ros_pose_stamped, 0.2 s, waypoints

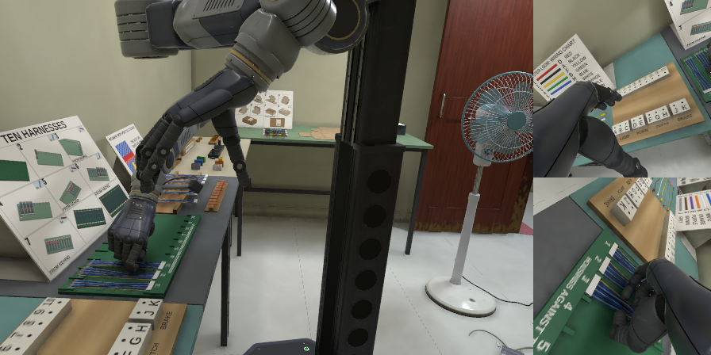R 429 119 2, 14 -3 -99, 20 98 0, 9, tips 17 29 106, 18 63 108, 6 44 67, -10 41 60, -22 40 55. L 302 381 274, 0 0 -100, -100 0 0, 96, tips 15 12 123, 21 -106 124, 4 -106 125, -13 -107 122, -28 -104 102. Base. Camera 307 833 411, -19 -94 -28, -98 19 4
right_pose: {position: {x: 0.4286, y: 0.1190, z: 0.0023}, orientation: {x: 0.099, y: 0.992, z: -0.008, w: 0.072}}
right_gripper: {position: 0.0095}
right_thumb: {thumb_x: 0.0169, thumb_y: 0.0292, thumb_z: 0.1065}
right_index: {index_x: 0.0177, index_y: 0.0629, index_z: 0.1080}
right_middle: {middle_x: 0.0064, middle_y: 0.0444, middle_z: 0.0674}
right_ring: {ring_x: -0.0101, ring_y: 0.0411, ring_z: 0.0605}
right_little: {little_x: -0.0217, little_y: 0.0398, little_z: 0.0549}
left_pose: {position: {x: 0.3021, y: 0.3812, z: 0.2738}, orientation: {x: 0.707, y: -0.707, z: -0.001, w: 0.001}}
left_gripper: {position: 0.0960}
left_thumb: {thumb_x: 0.0150, thumb_y: 0.0120, thumb_z: 0.1231}
left_index: {index_x: 0.0211, index_y: -0.1057, index_z: 0.1242}
left_middle: {middle_x: 0.0040, middle_y: -0.1062, middle_z: 0.1253}
left_ring: {ring_x: -0.0125, ring_y: -0.1069, ring_z: 0.1215}
left_little: {little_x: -0.0281, little_y: -0.1044, little_z: 0.1022}
base: {forward: 0.0000, left: 0.0000, turn_left: 0.000}

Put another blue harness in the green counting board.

right_pose: {position: {x: 0.4285, y: 0.1185, z: 0.0056}, orientation: {x: 0.104, y: 0.992, z: -0.009, w: 0.068}}
right_gripper: {position: 0.0113}
right_thumb: {thumb_x: 0.0169, thumb_y: 0.0272, thumb_z: 0.1065}
right_index: {index_x: 0.0177, index_y: 0.0649, index_z: 0.1080}
right_middle: {middle_x: 0.0064, middle_y: 0.0444, middle_z: 0.0675}
right_ring: {ring_x: -0.0102, ring_y: 0.0415, ring_z: 0.0602}
right_little: {little_x: -0.0214, little_y: 0.0398, little_z: 0.0550}
base: {forward: -0.0003, left: 0.0000, turn_left: 0.000}
